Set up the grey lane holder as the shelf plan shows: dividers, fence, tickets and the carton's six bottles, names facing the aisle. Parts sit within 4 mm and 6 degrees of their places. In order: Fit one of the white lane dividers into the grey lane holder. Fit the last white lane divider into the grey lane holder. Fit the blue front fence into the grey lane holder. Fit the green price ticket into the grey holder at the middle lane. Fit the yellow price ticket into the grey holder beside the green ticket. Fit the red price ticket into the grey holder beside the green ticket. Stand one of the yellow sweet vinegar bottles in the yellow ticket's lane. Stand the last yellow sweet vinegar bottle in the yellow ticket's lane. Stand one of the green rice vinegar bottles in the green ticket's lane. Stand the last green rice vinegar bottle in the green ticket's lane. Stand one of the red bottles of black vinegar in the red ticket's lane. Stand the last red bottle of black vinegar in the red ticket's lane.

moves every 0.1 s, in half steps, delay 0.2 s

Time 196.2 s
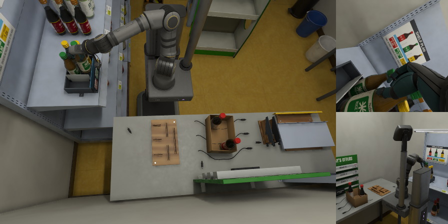C569 R406695393464590524407464494017t524519606i518550604m503548604e518653420

R499504498
Rt497499500
hold
hold
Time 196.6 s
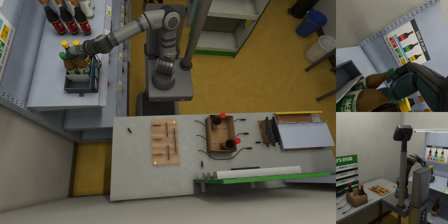C569 R406695393464590524407464494011t514525604i518550604m503547603e518653420

hold
hold
hold
hold
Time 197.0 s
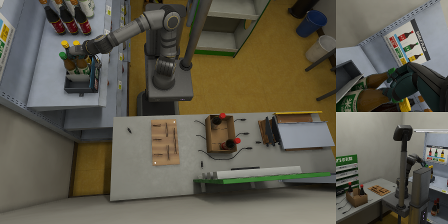C569 R406695393464590524407464494012t513524605i518550604m503547603e518653420

hold
hold
hold
Rt500487500i500512501m500511502
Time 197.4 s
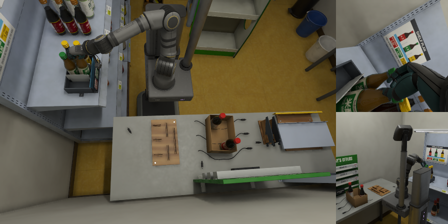C569 R406695393464590524407464494012t513524605i518550604m503547603e518653420

Rt500486500i499512501m500511501
Ri499512501m500511501
Ri500510500m500511500
Rm500511501
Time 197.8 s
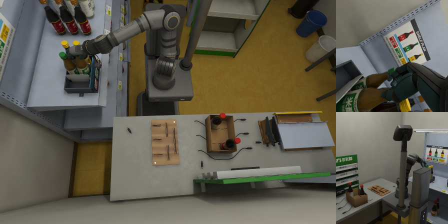C569 R406695393464590524407464494035t513512605i517562605m503558605e518653420

hold
Rm500504500
hold
hold
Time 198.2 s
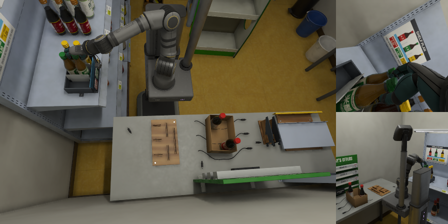C569 R406695393464590524407464494046t513510605i518568605m503568606e518653420

hold
hold
hold
hold
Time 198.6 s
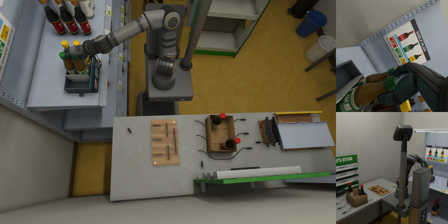C569 R406695393464590524407464494046t513510605i518569605m503569605e518653420

hold
hold
hold
hold
